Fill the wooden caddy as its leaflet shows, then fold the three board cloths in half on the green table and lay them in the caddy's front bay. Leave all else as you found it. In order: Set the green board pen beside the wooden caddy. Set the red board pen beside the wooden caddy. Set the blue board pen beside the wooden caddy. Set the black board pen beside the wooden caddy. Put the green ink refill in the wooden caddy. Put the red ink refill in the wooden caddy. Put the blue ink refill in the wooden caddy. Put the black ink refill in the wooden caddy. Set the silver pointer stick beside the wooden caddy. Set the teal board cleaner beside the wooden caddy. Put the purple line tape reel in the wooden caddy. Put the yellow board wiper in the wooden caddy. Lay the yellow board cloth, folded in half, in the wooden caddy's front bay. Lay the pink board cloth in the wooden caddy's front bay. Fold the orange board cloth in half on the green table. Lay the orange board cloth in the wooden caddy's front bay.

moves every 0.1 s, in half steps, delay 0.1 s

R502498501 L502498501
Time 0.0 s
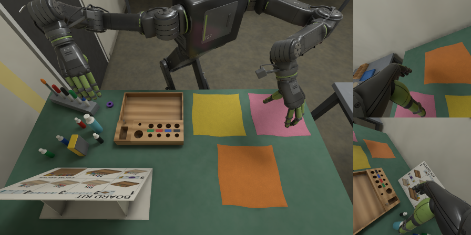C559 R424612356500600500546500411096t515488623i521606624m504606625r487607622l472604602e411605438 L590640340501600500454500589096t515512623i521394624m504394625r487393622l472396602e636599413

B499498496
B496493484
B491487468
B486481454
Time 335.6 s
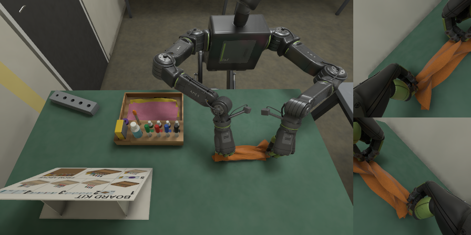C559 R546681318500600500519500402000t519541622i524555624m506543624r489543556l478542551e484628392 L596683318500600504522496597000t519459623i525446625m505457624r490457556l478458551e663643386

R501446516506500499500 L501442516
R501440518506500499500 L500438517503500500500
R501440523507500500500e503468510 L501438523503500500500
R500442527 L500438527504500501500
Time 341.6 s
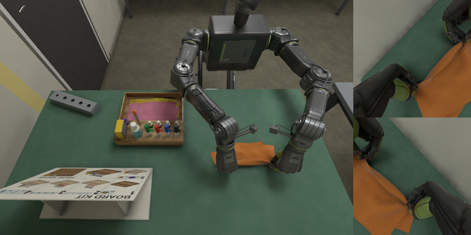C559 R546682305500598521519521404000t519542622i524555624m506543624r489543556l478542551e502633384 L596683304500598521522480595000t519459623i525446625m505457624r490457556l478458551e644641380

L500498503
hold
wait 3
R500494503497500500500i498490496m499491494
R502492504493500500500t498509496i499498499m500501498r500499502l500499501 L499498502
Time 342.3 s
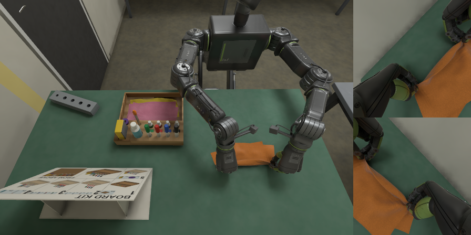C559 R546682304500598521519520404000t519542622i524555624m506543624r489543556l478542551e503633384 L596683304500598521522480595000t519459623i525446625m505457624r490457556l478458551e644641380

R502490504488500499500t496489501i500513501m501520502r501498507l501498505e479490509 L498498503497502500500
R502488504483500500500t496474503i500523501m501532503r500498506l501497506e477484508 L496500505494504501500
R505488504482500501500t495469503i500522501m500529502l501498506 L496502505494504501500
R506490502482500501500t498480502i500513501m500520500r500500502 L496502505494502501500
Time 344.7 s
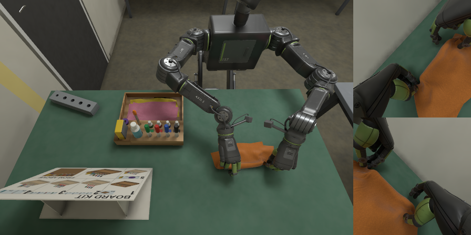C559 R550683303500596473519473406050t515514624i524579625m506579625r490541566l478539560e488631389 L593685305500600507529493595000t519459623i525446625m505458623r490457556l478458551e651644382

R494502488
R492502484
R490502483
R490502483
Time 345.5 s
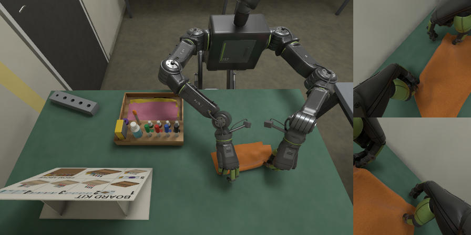C559 R548683297500596473519474405051t516513624i524579625m506579625r490541566l478539560e490633388 L593685305500600507529493595000t519459623i525446625m505458623r490457556l478458551e651644382

hold
Rt498502500
hold
R496502495 L498498503
R494502491 L494498508500502500500
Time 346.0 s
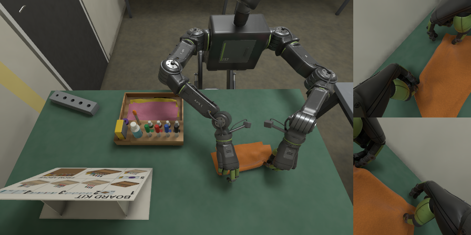C559 R547683297500596473519474405050t515514624i524579625m506579625r490541566l478539560e490633388 L593685305500600507529493595000t519459623i525446625m505458623r490457556l478458551e651644382

R491502489 L490500510
R491502486 L489500512500502500500
R490502483 L489498512500504500500
R489502485 L489496512
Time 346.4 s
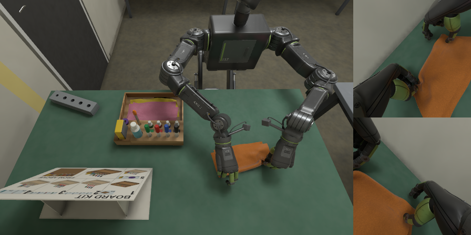C559 R546683294500596473519474405050t515515624i524579625m506579625r490541566l478539560e491633388 L591685307500600507531493595000t519459623i525446625m505458623r490457556l478458551e651644382

R489502487 L490498510500502500500
R493502490 L492498507
L495498504
Rt499500500
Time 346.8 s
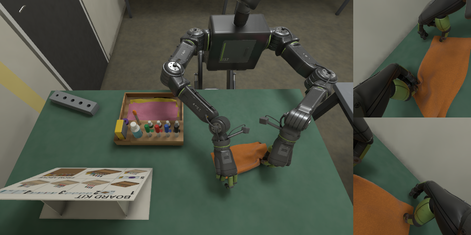C559 R545683291500596473519474405049t515515624i524579625m506579625r490541566l478539560e492634387 L589685308500600507532493594000t519459623i525446625m505458623r490457556l478458551e651644382

hold
L500498503
hold
R497500500t500497500i500503500m500503500 Lt499478490i496513495m499507495
R497498500t500496500 L500496500t498491496i498503498m501495500r500501502l500501501
R499494502t500495500 L500492497t496514501i500484500m501476503r500501504l501502505
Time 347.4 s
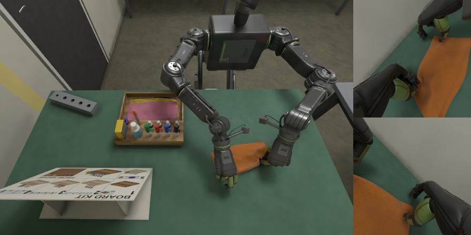C559 R544683291500596473519474405052t515514624i524582625m506581625r490541566l478539560e492634387 L589685308500600507532493594000t519458623i524445626m506457623r490457557l478459551e651644382

R505490506 L500488497t496530502i500478500m501464504r500502505l501503506
R509488509503498500500e503490502 L501486498497498500500t495534502i499480500m500468503r500501504l500501506
R507490508507494500500t500499500e508492499 L501486498497494500500t498521500i499484500m499479499l500500504
R506492505509492501500t500501500e511494498 L501488498497492500500t499507500i500492500m500492499r500500502
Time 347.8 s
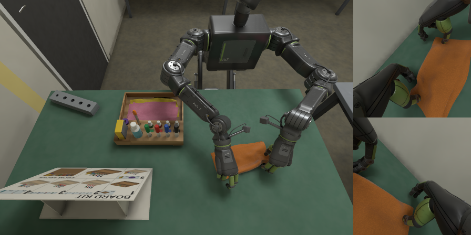C559 R545682292500597475520475405057t515510624i524582625m506582625r490541566l478539560e493633387 L589683307500600506531494595048t515486625i524424626m506423626r490459562l478461558e651643382

R506494505509492501500 L500490500497490500500t500501500r500500502
R506496505510492500500 L500490500497490500500t500499500r500500502
R505496504512492501500 L500490500497490498500r500500502
R505496504512492501500 L500492500497490498500
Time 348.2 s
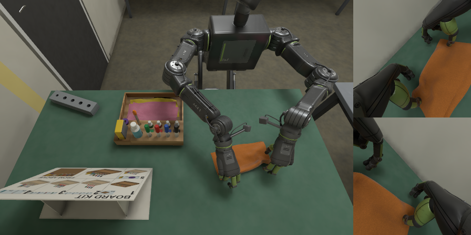C559 R547681293500598482526483405056t515511624i524582625m506582625r490541566l478539560e495632386 L589681307500600505524496597056t515489624i524418626m507418625r490459564l479461559e650642382

R506496505510492500500 L500492500497490500500
R505498506510492500500 L501492498499492502500r500501501
R505498506512492501500 L501494498498492499500
R508498506512492501500 L501496498498490499500
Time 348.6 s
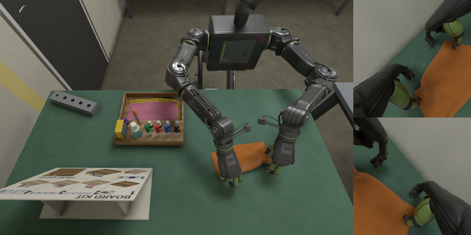C559 R548681294501600491532491406056t515511624i524582625m506582625r490541566l478539560e497634385 L589679306500600503517497599056t515489624i524418626m507418625r490460566l479461559e650641382

R508498506510490500500 L501496498498490499500
R506498505509492501500 L504496498498490499500
R506498505507494500500 L501496498
R505498506504496501500 L501496498499496502500
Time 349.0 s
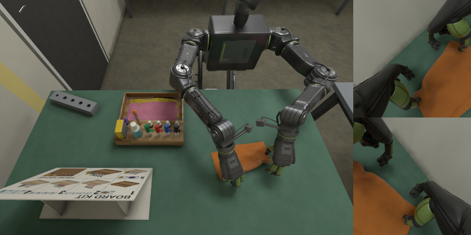C559 R549681295500600499539499408056t515511624i524582625m506582625r490541566l478539560e502635384 L590679305501600502510498600056t515489624i524418626m507418625r490460566l479461559e648640381

hold
hold
hold
R493500502503500500500 L498506503504500498500
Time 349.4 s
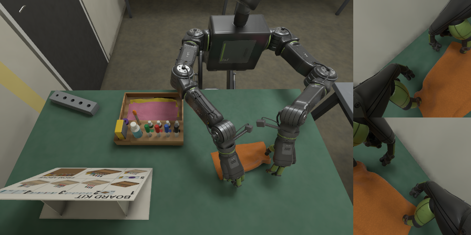C559 R550681295500600500540500408056t515511624i524582625m506582625r490541566l478539560e502635384 L590679305500600502508499600056t515489624i524418626m507418625r490460566l479461559e648640381

R488502503507500500500 L496512505508500499500
R492508504 L495518504
R498510503 L498520503
R499510502 L502520501
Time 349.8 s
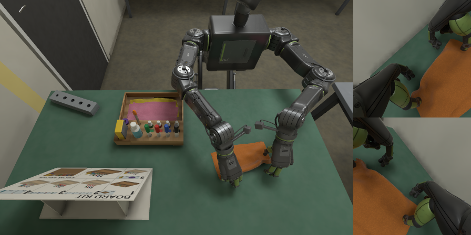C559 R548683295500600503540503408056t515511624i524582625m506582625r490541566l478539560e503636383 L589682305500600505508495600056t515489624i524418626m507418625r490460566l479461559e646641381

R500510503 L502518501
R500510503 L500514503
R499508502 L500508503
L500504503
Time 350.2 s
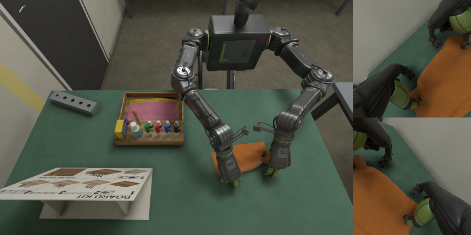C559 R548686295500600503540503408056t515511624i524582625m506582625r490541566l478539560e503638383 L589686305500600505508495600056t515489624i524418626m507418625r490460566l479461559e647643381

hold
hold
R499502504t500505500i500495500m500495500 L500504503t500495500i500505500m500505500
L501506506500500500500
R500504507500500500500t500505500 Lt500495500
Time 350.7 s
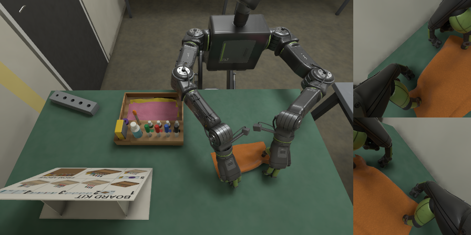C559 R548686295500600503539502408055t515512624i524582625m506582625r490541566l478539560e502638383 L589686305500600504508496600055t515488624i524418626m507418625r490460566l479461559e647643381

R499504509t500504500i500495500m500496500 L501506508500500500500t500496500i500506500m500505500
R499502509500500500500t500504500m500496500 L500504510t500496500m500505500
R497502508499500502500t501504500i500495500m500496500 L500504510t500496500m500505500
R498502506t501504500i500495500m500496500 L501504508t500496500i499506499m500505500
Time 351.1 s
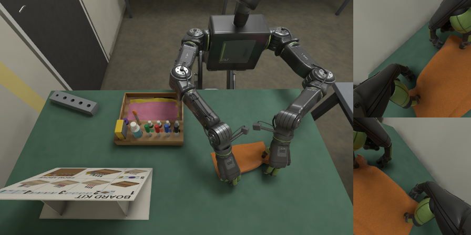C559 R548686296501600502539501408044t514518624i524579626m506575625r490541566l478539560e500637384 L589686306500600503508497600044t515481624i524421626m507425625r490460566l479461559e648643381

R498502506t501504500i500495500m500496500 Lt500496500i499506499m500505500
Ri500495500m500496500 L502504507t500496500i499506500m500505500
R498504506t500499500i500494500m500496500 Lt500496500i500505500m500505500
Ri500494500m500496501 L501504506t500496500i500504500m500505500
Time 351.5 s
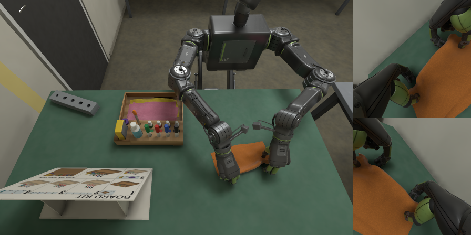C559 R547686297500600501540501408037t515520624i524574626m506570625r490541566l478539560e499637384 L589686307500600503508497600035t515478625i523427625m507430625r490460566l479461559e649643381

R498504506i500494499m500496500 L500504507t500495500i500506500m500505500
R497504508i499493499m500495500 L501504508t500495500m500505500
R497504508i499493500m500495500 L501504508t500495500i500506500m500505500
R498502506m500495500 Lt500494500i500507499m500505500
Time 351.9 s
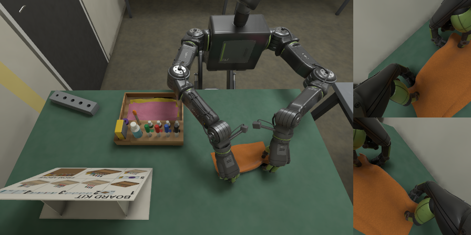C559 R547686297500600501539501408031t515522624i524569625m506565625r490541566l478539560e498637384 L589686307500600503508497600027t515474625i524428626m507436625r490460566l479461559e650643382

R498502506i500495500m500495500 L500504507i500508499m500505500
R497504508i500493500m500495500 L500504507t500494499i500507499m500505500
Ri500492499m500495500 L501504506t500494500i500505500m500505500
R498504506i500492499m500495500e499494502 L502504504t501494500i500504500m500505500
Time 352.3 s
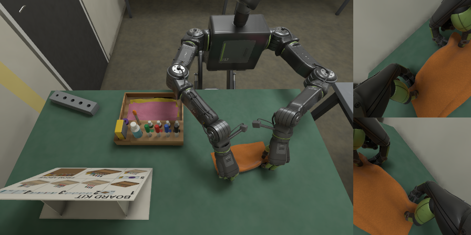C559 R547686298500600501539501408028t515520624i524566626m506559625r490541566l478539560e497637385 L589686308500600504508496600015t514469625i524437625m507442625r490460566l479461559e650643382

R497504508i500491499m500495500 L501504506i500504500m500506499
R497504508m500495500 L502504507t500492499i500505500m499507499
R497504508i499493499m500494499 Lt500492499i500505500m499507499
R497504508i499492499m500494499 L501506508t500493499i500505500m499508499
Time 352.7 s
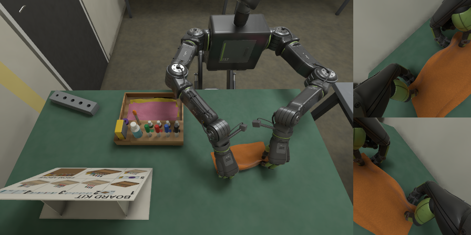C559 R546686299500600501539501408022t515520624i525559626m506553626r490541566l478539560e497636385 L589686309500600503508497600007t515465625i524441625m507444626r490460566l479461559e651643382

R497504508i499492499m500495500 Lt500493500i499506500m500508499
R497504508i500493499 L501506508t500493499i499507499
R497504508i500493498 L501506508t500494499i499508499
R497504508t501508500i499496499m500497499 L500508510t500497498i500508498m499504497
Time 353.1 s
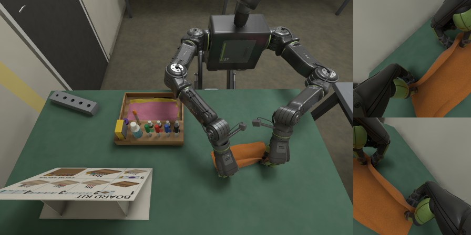C559 R546686300500600501539501408014t515520624i524551626m506547626r490541566l478539560e495635385 L590686309500600503508497600000t515462626i524446626m507447628r490460566l479461559e651643382

R497504508t502519497i497494498m499492496r500500498l501501498 L500508510t501489497i498506498m499509496
Rt503528492i496490495m498488492r500500497 Lt502478492i497509496m498514493r500500498l500500498
Rt503530490i496487494m498489492l501500497 Lt504468486i495513494m497518490r500500497
Rm498489493r500500497l501500497 Lt504467484i496514493m497519489r500500497l501500497
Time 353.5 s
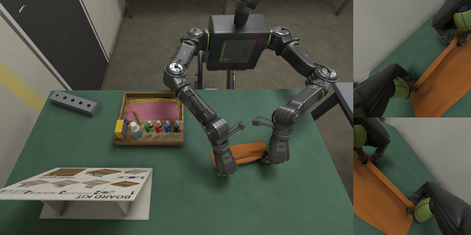C559 R546686301500600502540501408001t515529623i522547624m507544624r490541564l479539558e495635386 L590686310500600503508497600000t515461626i524448626m508448627r490460565l479461559e652643382

R499502502r500500497 Lt504468485r500500497
Rt502526490i495488494l500500498 Lr500500497l501499498
Rt502527490r500500497l500500498 Li494512495r500500497l500499498
Rl500500498 Li494511495r500500497l500500498
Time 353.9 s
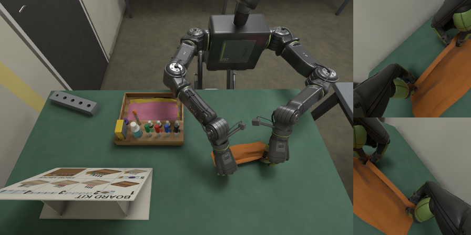C559 R546686300500600502540502408000t516530623i524546624m506545624r490540561l479539555e495635386 L589686310500600503508497600000t515459625i526451625m506448627r490460561l479460556e652643382

Rr500501497l500501498 Ll500500498
Rt502527490l500501498 Lr500499497l500499498
Rr500501498 Ll500499498
R499496504r500501499l500501499 L504500505
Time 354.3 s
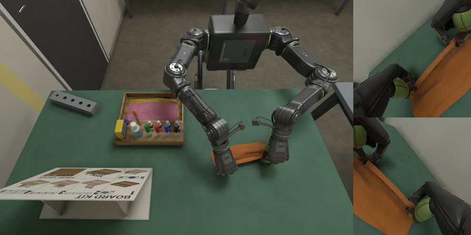C559 R546686300500600502539502408000t516531624i524546624m506545624r490541558l479540553e495635386 L589686310500600503508497600000t514459625i525451625m506448627r491460558l479460553e652643382

R498490506l500501499 L504494505r499499499l500499499
R499476509500502500500r499501499 L502480507500502500500l500499499
R498462513t502527490r499501499 L500464510r499498499
R497450520503502500500 L501450513500504500500
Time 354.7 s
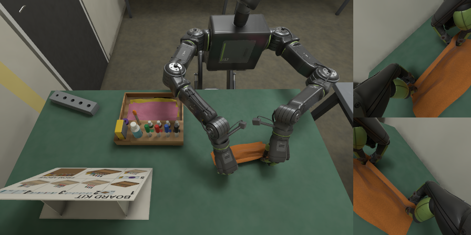C559 R546684301500600502539502408000t516531624i524545624m506545625r490542556l478541551e494634386 L589685311500600504509496600000t514459625i525450625m506448627r490459557l478458551e652642382

R497444528503502500500 L501444518500506500500
R500442534502504501500 L504444522500508500500
R499444536502506501500 L503446527500508500500
R499448539503504500500e484466518 L503446530502508501500
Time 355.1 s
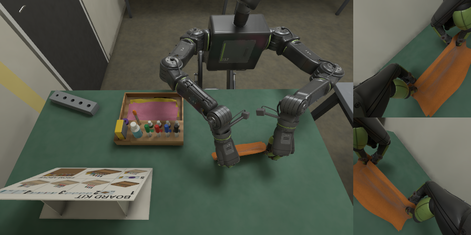C559 R545671308500600504536503407000t516532624i524546624m506545625r490543556l478541551e490626390 L590672315500600504514496599000t514459625i525451625m506449627r490457556l478458551e655635384

R499450542503504500500r500501500 L502448534503510500500
R500452544 L503450537502510501500
R500454547502502501500 L503454540502508501500
R500460552502504501500 L504460542503506500500
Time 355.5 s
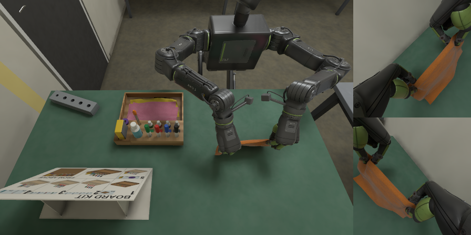C559 R545662316500600505534504406000t516532624i524546624m506545625r490543556l478541551e486621393 L590663321500600505520495598000t514459625i525450625m506448627r490457556l478458551e657632385

R498464553503504500500 L503464547503506500500
R499468556503504500500 L504466550503506500500
R499472559e480476525 L504470552503506500500
R501474560503502500500 L504472555502506501500
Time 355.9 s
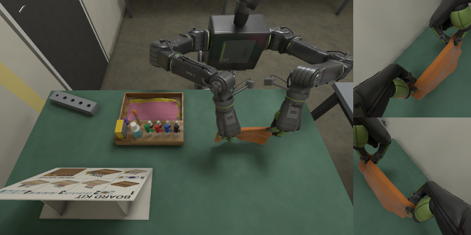C559 R545654327500600506531505405000t516532624i524546624m506545625r490543556l478541551e481616398 L590655331500600506524494597000t514459625i526450625m506448627r490457556l478458551e661628387

R501474560504502501500 L504474555502506501500
R499474559504502501500 L504476555503504500500
R499476556 L502476551503504500500
R499478549502502501500 L503480544503504500500
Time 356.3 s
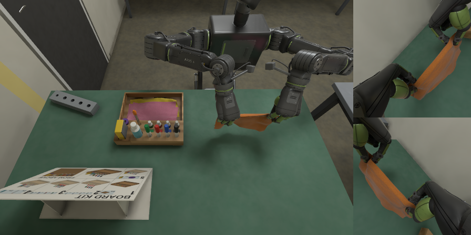C559 R545649340500600508529507405000t516532624i524546624m506545625r490543556l478541551e477612404 L590649343500600507528493596000t514459625i526450625m506448627r490457556l478458551e665625390

R500484537502502501500 L504484535
R500488524 L504488522502502501500
R499494514 L503492512
R500496507 L502498507
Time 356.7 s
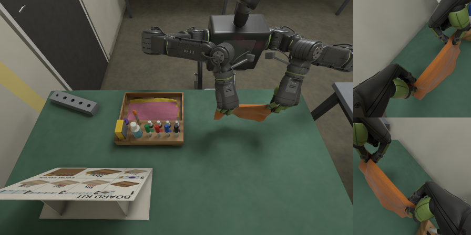C559 R545645348500600508528508404000t516532624i524546624m506545625r490543556l478541551e474610407 L590646350500600508530492595000t514459625i526450625m506448627r490457556l478458551e667623392

Re502492504
hold
R499498502500500500500
hold
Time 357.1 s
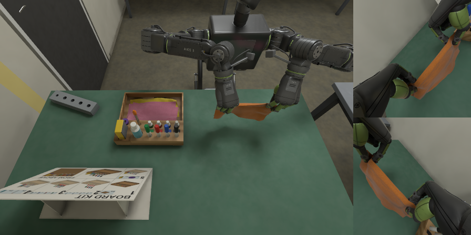C559 R545645349500600508528508404000t516532624i524546624m506545625r490543556l478541551e474609408 L590645351500600509530492595000t514459625i526450625m506448627r490457556l478458551e667623392

hold
hold
B500499500
B498494500
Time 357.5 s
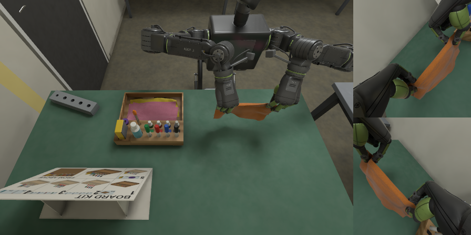C559 R545645349500600508528508404000t516532624i524546624m506545625r490543556l478541551e474609408 L590645351500600509530492595000t514459625i526450625m506448627r490457556l478458551e667623392

B495486500
B493477500
B490468500
B487461500
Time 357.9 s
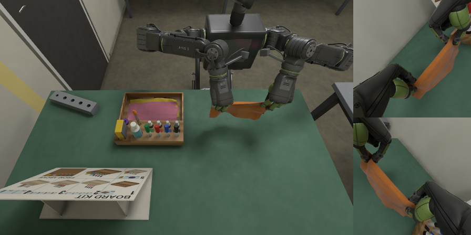C559 R536645352500600508528508404000t516532624i524546624m506545625r490543556l478541551e464609411 L582645354499600509530492595000t514459625i526450625m506448627r490457556l478458551e657623395

R494500501 B485454500
B484448500
B482443500
B481440499
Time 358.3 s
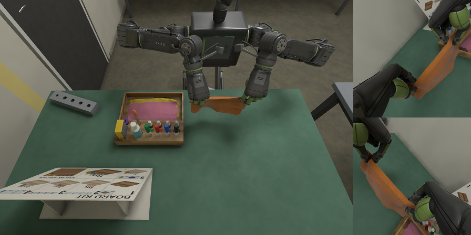C559 R517645359500600508528508404000t516532624i524546624m506545625r490543556l478541551e449609417 L562645361499600509530492595000t514459625i526450625m506448627r490457556l478458551e642623400

B480437499
B479436500
B479435500
B479436500
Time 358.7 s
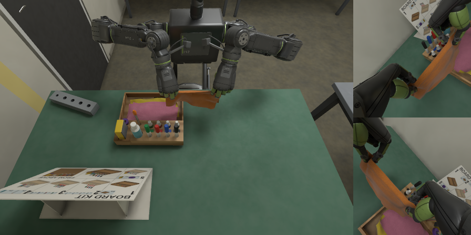C559 R489645368500600508528508404000t516532624i524546624m506545625r490543556l478541551e421609426 L534645370500600509530492595000t514459625i526450625m506448627r490457556l478458551e614623409

B480438500
L503500500 B481442500
B483446499
B485451499
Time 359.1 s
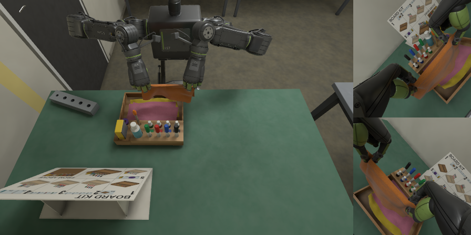C559 R461645377501600508528508404000t516532624i524546624m506545625r490543556l478541551e394609435 L507645379500600509531492595000t514459625i526450625m506448627r490457556l478458551e587623419

L506500499500500500500 B487457500
B489465500
B491473500
B493481500
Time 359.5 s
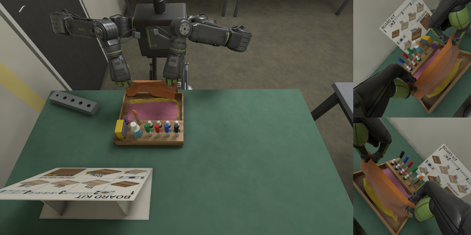C559 R443645383501600508528508404000t516532624i524546624m506545625r490543556l478541551e375609441 L489645385500600509531492595000t514459625i526450625m506448627r490457556l478458551e567623425

B496489500
hold
hold
hold
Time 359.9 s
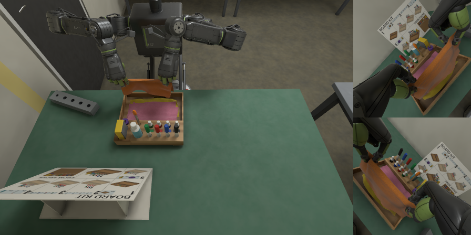C559 R440645385500600508528508404000t516532624i524546624m506545625r490543556l478541551e369609443 L485645387500600509531492595000t514459625i526450625m506448627r490457556l478458551e562623427

hold
hold
R499498502500500500500
hold
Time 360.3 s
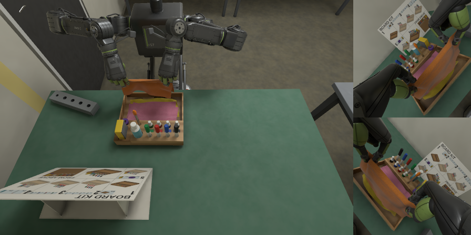C559 R440645384500600508527508404000t516532624i524546624m506545625r490543556l478541551e369609444 L485645386500600509531492595000t514459625i526450625m506448627r490457556l478458551e562623427

hold
hold
hold
R500498503 L500498503
hold
